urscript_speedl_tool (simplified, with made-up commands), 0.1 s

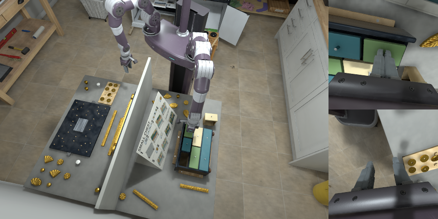R -249 1104 979, -1 100 -1, -40 -1 -92, 43. L 201 1138 482, 1 100 0, 21 0 98, 5. Base. Camera 1255, 2 87 49, 100 -3 0

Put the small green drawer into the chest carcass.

right: speedl(in_tool([0.000, 0.000, 0.000, 0.00, 0.00, 0.00]), a=5)
right: rq_move(139)
left: speedl(in_tool([0.001, -0.005, 0.003, 0.00, 0.00, 0.00]), a=5)
left: rq_move(174)
set_base([0.000, 0.000, 0.00])
